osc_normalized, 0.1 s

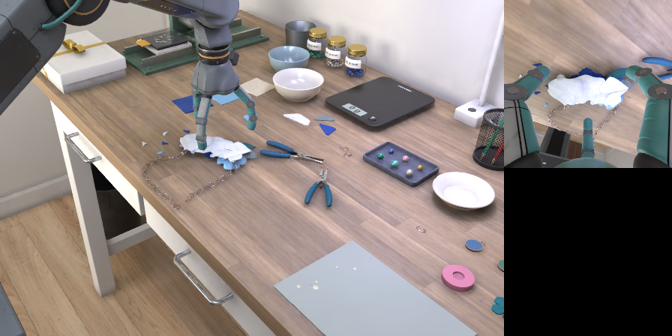R 670 160 50, 0 0 -100, 3 -100 0, 124, tips 0 -70 146, 61 35 146, -61 35 146. Camera 142 -667 621, 49 66 -57, 80 -60 0

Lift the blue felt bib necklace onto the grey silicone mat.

[0.001, 0.000, -0.046, 0.000, 0.001, -0.007, -0.75, 0.000, 0.000, 0.000, 0.000, 0.000, 0.000, 0.000, 0.000, 0.000]
